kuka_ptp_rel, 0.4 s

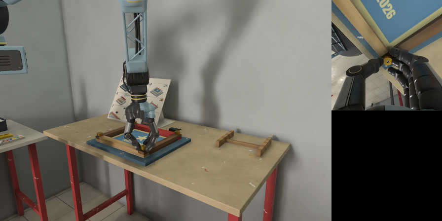R joints 53 69 42 124 79 -39 -95, 532 -120 68, 2 -1 -100, 96 -29 3, 20, tips 0 -20 176, 30 16 177, 0 23 179, -30 15 177. Torso joints 778. Camera 168 -948 433, 48 84 -25, 86 -50 -2

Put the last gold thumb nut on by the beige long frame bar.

PTP_REL {A1 2.45, A2 2.70, A3 3.62, A4 -0.48, A5 0.71, A6 -5.01, A7 33.63}
GRIP(4.6)
SET_thumb({thumb_x 0.0, thumb_y -1.4, thumb_z 0.2})
SET_index({index_x 0.0, index_y 1.1, index_z -0.2})
SET_middle({middle_x 0.0, middle_y 1.1, middle_z 0.2})
SET_ring({ring_x 0.0, ring_y 1.7, ring_z -0.2})
SET_torso({t1 -1.4})
